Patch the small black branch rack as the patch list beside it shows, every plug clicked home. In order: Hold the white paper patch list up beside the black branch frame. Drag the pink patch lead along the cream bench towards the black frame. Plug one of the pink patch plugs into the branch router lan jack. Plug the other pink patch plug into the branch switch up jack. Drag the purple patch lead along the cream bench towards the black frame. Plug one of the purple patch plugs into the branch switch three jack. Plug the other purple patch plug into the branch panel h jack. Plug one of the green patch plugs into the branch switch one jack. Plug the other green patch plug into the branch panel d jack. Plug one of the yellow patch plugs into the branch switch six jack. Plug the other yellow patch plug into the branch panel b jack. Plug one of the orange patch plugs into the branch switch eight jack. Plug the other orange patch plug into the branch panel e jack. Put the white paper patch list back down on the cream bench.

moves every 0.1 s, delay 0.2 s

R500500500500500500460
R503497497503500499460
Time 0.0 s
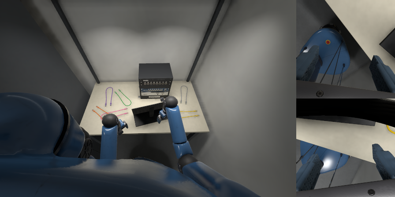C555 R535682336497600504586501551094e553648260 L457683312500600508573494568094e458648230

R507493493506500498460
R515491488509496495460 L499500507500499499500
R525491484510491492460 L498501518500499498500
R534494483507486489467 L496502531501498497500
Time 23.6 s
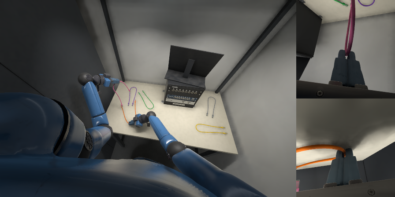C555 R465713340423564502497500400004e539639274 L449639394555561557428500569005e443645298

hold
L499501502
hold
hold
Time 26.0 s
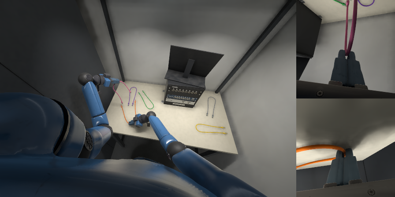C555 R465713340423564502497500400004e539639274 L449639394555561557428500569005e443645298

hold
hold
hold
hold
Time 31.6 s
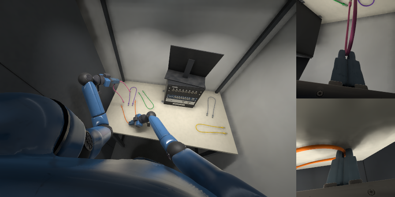C555 R465713340423564502497500400004e539639274 L449639394555561557428500569005e443645298

hold
hold
hold
hold
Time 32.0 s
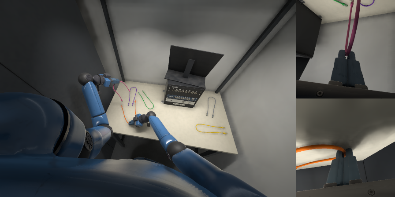C555 R465713340423564502497500400004e539639274 L449639394555561557428500569005e443645298

hold
hold
hold
hold
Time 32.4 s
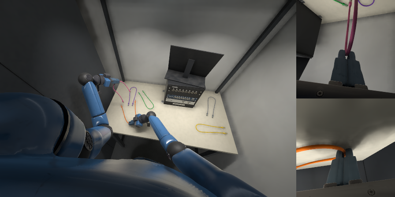C555 R465713340423564502497500400004e539639274 L449639394555561557428500569005e443645298

hold
hold
hold
hold
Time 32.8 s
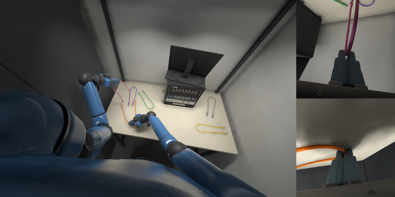C555 R465713340423564502497500400004e539639274 L449639394555561557428500569005e443645298

hold
hold
hold
hold
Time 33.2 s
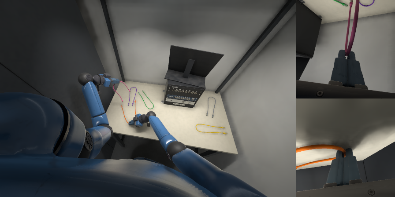C555 R465713340423564502497500400004e539639274 L449639394555561557428500569005e443645298

hold
hold
hold
hold
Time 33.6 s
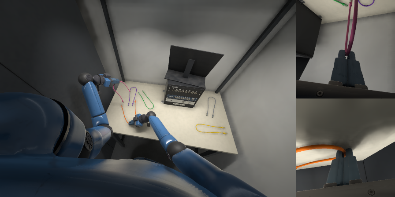C555 R465713340423564502497500400004e539639274 L449639394555561557428500569005e443645298

hold
hold
hold
hold
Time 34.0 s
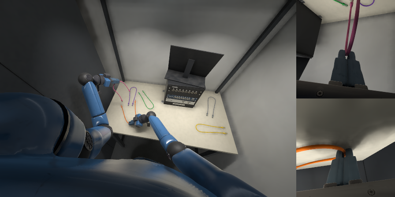C555 R465713340423564502497500400004e539639274 L449639394555561557428500569005e443645298

hold
hold
hold
hold
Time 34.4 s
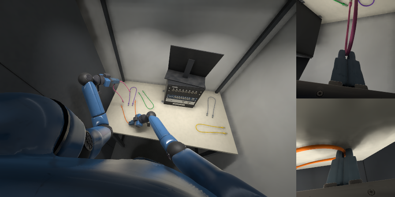C555 R465713340423564502497500400004e539639274 L449639394555561557428500569005e443645298

hold
hold
hold
hold
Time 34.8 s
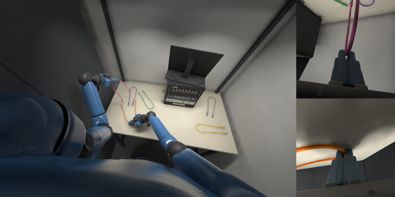C555 R465713340423564502497500400004e539639274 L449639394555561557428500569005e443645298

hold
hold
hold
hold
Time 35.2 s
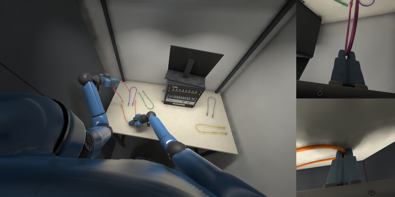C555 R465713340423564502497500400004e539639274 L449639394555561557428500569005e443645298

hold
hold
hold
hold
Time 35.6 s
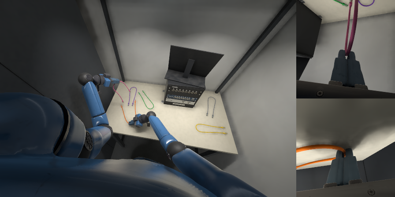C555 R465713340423564502497500400004e539639274 L449639394555561557428500569005e443645298

hold
hold
hold
hold
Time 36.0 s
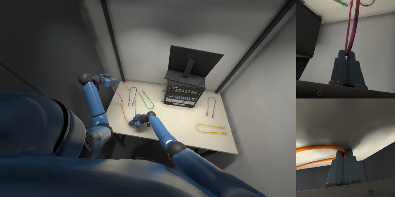C555 R465713340423564502497500400004e539639274 L449639394555561557428500569005e443645298

hold
hold
R500503501500500500516
hold
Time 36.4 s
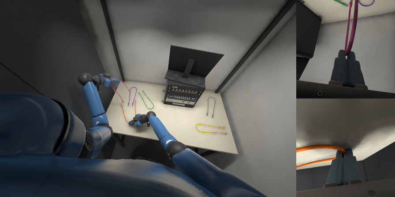C555 R465713340423564502497500400004e539639274 L449639394555561557428500569005e443645298

hold
hold
R499502503501500499507
R499500503
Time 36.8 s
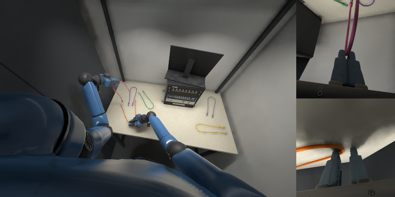C554 R465713340423564502498500400025e539639274 L449639394555561557428500569005e443645298

R499495502 L500501502
R501488500500501500500 L502499500
R505483498500502500500 L506497498
R509479497500503500500 L511494497500499500500
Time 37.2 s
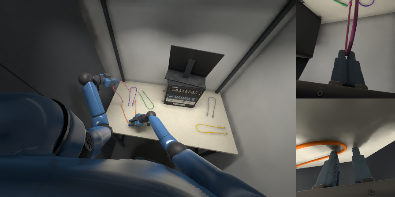C555 R466709339423564503496500400026e541641270 L450639394555561557428500569005e443645297

R513475495500503500500 L517492497
R517471495500504501500 L523491497500499500500
R521469495500506501500 L528489496500498500500
R525468493500507500500 L533487495500497500500
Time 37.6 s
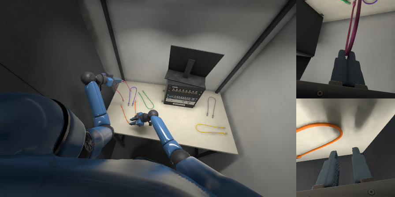C555 R471699338424564507492500400026e546646262 L456636393554561558427500568005e446646297

R529468492500508500500 L538484495500497500500
R532468491500508501500 L541482494500497500500
R534468490500509501500 L543482493500497500500
R534469491500509501500 L544482494500497500500
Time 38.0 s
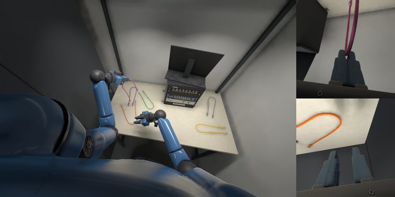C555 R484685335425564516480500402026e553651249 L473630391551562560424500564005e452647297

R534469491500509501500 L544481495500497499500
R533470491500509500500 L542482495500498499500
R531472492500508500500 L540484494500498500500
R527475493500507500500 L535486495500497500500
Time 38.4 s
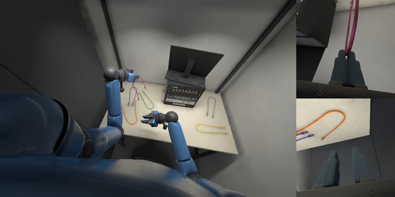C555 R501669330428563528464501407026e557653239 L494621388548562563420500560005e460646299

R523478494500506500500 L530487496
R519482495500505501500 L524489496501499500500
R515487496500504501500 L518492497500499500500
R510491497500503500500 L513494498500499500500
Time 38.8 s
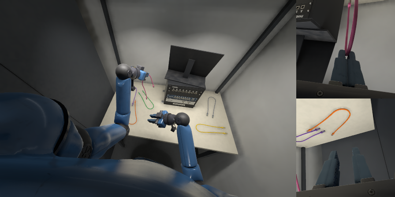C555 R510661328430563534456500410026e559654234 L506616386546561564419500558005e467644302

R506494499 L508497499500499500500
R502497500 L503499500
R500499500
hold
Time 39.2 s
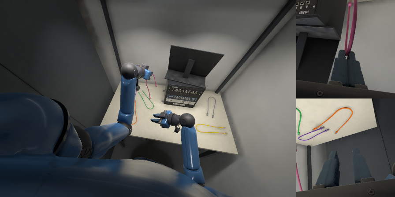C555 R513658327431563536454500411026e559654233 L510615386545562565418500557005e470643303

hold
hold
L500499499
L501499498
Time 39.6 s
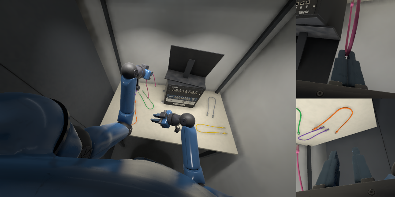C555 R513658327431563536454500411026e559654233 L510615386545562565418500557005e470643303

L501499498
L500499499
hold
hold
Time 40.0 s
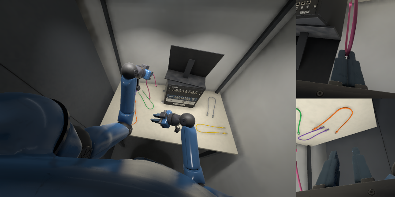C555 R513658327431563536454500411026e559654233 L510614385545562565418500557005e470643303

hold
hold
B499498502
B496491507
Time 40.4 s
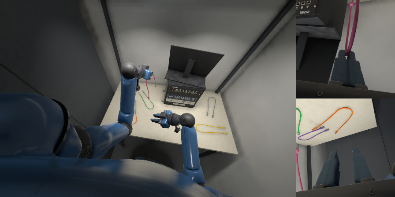C555 R513658327431563536454500411026e559654233 L510614385545562565418500557005e470643303

B492481512
B489473516
B486467520
B484461524
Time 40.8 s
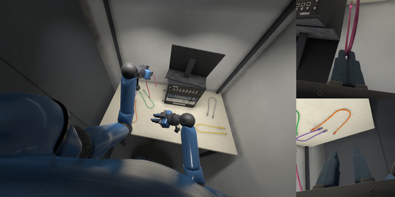C555 R513658326431563536454500411026e561654232 L511615385545562564418501557005e472643302

B483457527
B483456528
B482456528
B482456528
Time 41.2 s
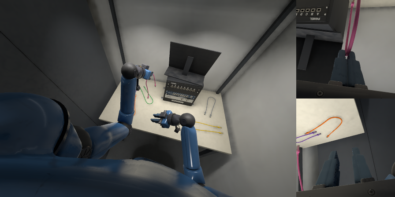C555 R513658327431563536454500411026e559654233 L510614385545561565418500557005e470643304

B483458527
B485462524
B487467521
B489473517
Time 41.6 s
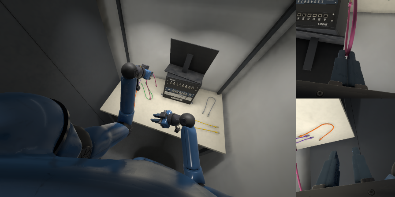C554 R513658327431563536454501411026e557654235 L510614386545561565418500557005e469643306

B492481512
B495489507
hold
hold
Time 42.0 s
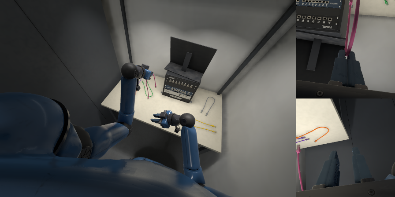C554 R513658327431563536454500411026e558654233 L510614385545562565418500557005e469643304

hold
hold
hold
hold
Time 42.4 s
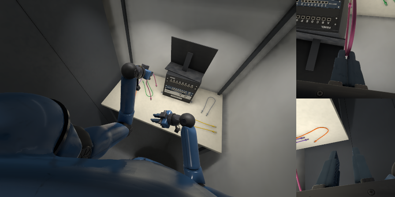C555 R513658326431563536454500411026e560654232 L510614385545562565418500557005e471643303

B500500500
R500501500 L500501500
R499506501e500506500 L499506501e500506500
R499513500e500514500 L499514501e500514501
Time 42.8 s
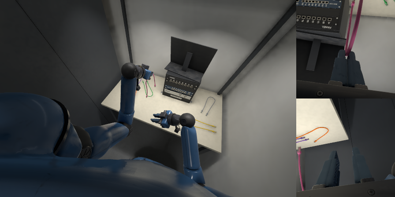C555 R513658327431563536454500411026e559654233 L510614385545561565418500557005e470643303

R500519500e500520500 L500520500e500520500
R500524500e500521499 L500523499e499522497
R500525500e500520498 L500524499e499522496
R500522499e500520499 L500522499e499521498
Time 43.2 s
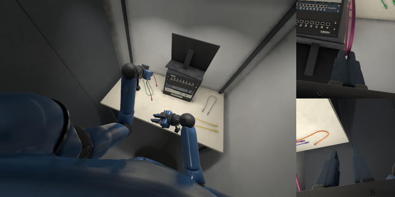C555 R513659327431563536454500411026e559654232 L510615385545562565418500557005e470644302

R500519499e500520500 L500519500e500520501
R500519500e500520500 L500519500e500520501
R500519500e500520500 L500519500e500520501
R500519500e500520500 L500519500e500520501
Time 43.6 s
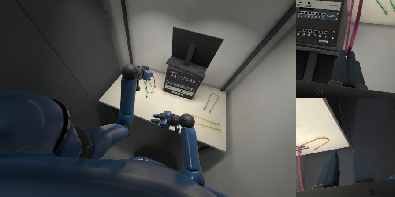C555 R513660327431563536454500411026e560654232 L510616385545562565418500557005e470644302

R500519500e500520500 L500519500e500520501
R500520500e500520500 L500520500e500520500
R500517500e500520501 L500517500e501519502
R500511500e500518503 L500510499e502515505
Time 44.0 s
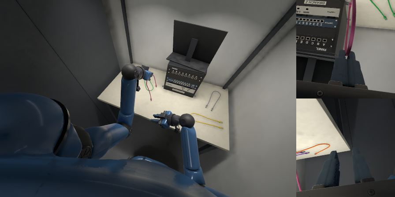C555 R513660327431563536454500411026e559654232 L510616385545562565418500557005e470644302

L500504499
hold
hold
hold
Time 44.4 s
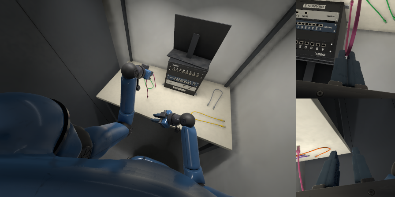C555 R513658327431563536454500411026e559654233 L510614385545562565418500557005e470643303

hold
hold
R503501501500501500500 L504499500
R506501502500502500500 L509499499500499500500
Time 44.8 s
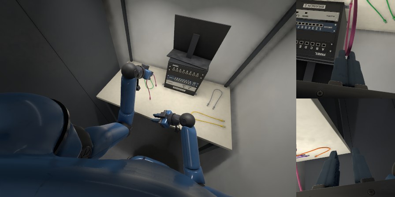C555 R513658327431563536454500411026e559654233 L510614385545562565418500557005e470643303

R509501503500503500500 L516498497
R513502504500505500500 L522498496500499500500
R517503506500506500500 L528497496500498500500
R520503508500507500500 L534497495500497500500
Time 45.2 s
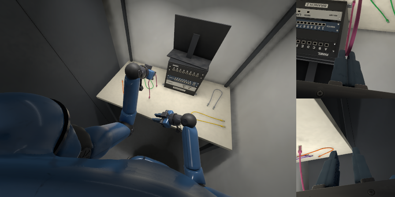C555 R518659329433563540449500414026e560654232 L518614384544562565417500555005e474643303

R525504509500509500500 L541497494500497500500
R528505510500510501500 L547496494500497500500
R530505511501511501500 L550495493500497500500
R531505512501511500500 L551495492501497500500
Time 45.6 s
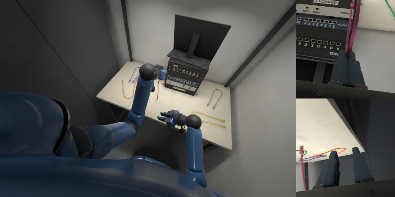C555 R528661332438562548439500421026e560654230 L535612382541562567414500552005e484640303

R530504511500511500500 L548496493501497499500
R528504511500510500500 L543498495500497499500
R524504509500509500500 L534500497500497500500
R521503508500508500500 L524503498500498500500
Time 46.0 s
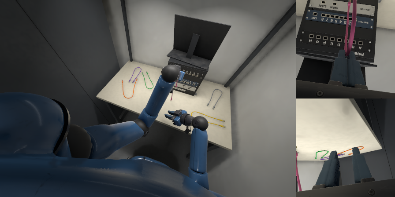C555 R541663337446562557427500432026e560654230 L556611379537561569412500547005e497635302

R517503506500506500500 L511506499500499500500
R513502505500505500500 L500508500500499500500
R508501503500504500500 L489512501
R505500502 L479515501500499499500
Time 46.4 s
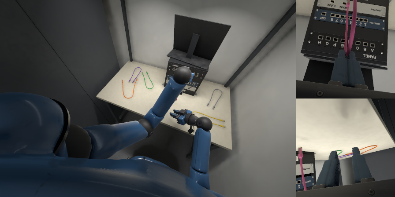C555 R549664340452562562420499439026e560654230 L562613379535562570411500545005e500634300

L470517499
L465519497
L463521495
L464522493
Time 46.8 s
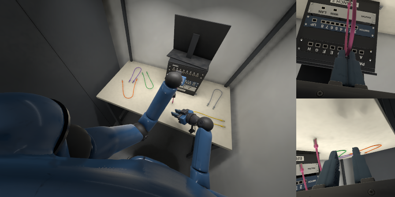C555 R550664341453562563419499441026e560654230 L550621378535561571410501544005e490641296

L465524491
L466526490
L468528490
L469530490
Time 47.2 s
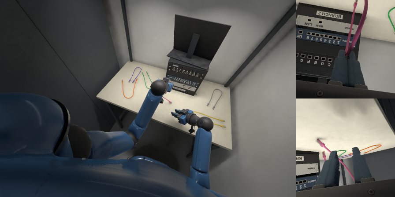C555 R550664341453562563419499441026e560654230 L533634374535561571410501544005e476649286

L471532491
L473534492
L476536492
L478537493
